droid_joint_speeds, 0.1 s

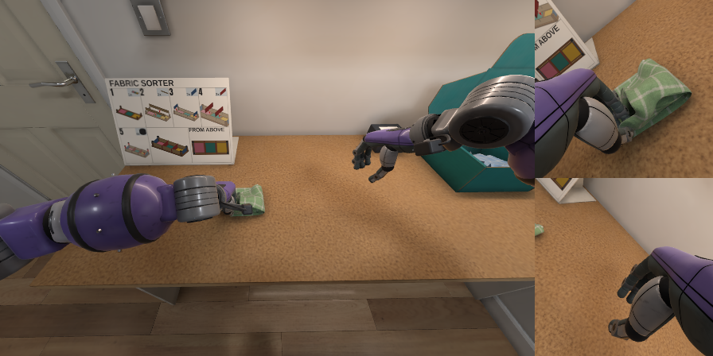R joints 103 73 -68 122 70 -64 30, 503 -241 163, 1 1 -100, 94 35 1, 32, tips 15 23 124, 21 70 125, 4 70 125, -13 71 121. L joints 90 45 -81 126 29 -85 80, 475 105 29, 0 0 -100, -100 -1 0, 0, tips 16 -43 121, 21 -57 124, 4 -58 124, -12 -55 122. Torso joints 364. Base. Head 0 46. Camera 186 0 464, 70 0 -72, 0 -100 0

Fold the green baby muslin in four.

[0.00, 0.00, 0.00, 0.00, 0.00, 0.00, 0.00, 0.67, 0.000, 0.000, 0.000, 0.000, 0.000, 0.000, 0.000, 0.000, 0.000, 0.000, 0.000, 0.000, -0.01, 0.02, 0.00, -0.02, -0.01, 0.04, -0.02, 0.99, 0.001, 0.034, 0.015, 0.000, -0.020, 0.010, 0.000, 0.000, 0.000, 0.000, -0.013, 0.000, 0.000, 0.000, 0.000, 0.00, 0.00, 0.00]
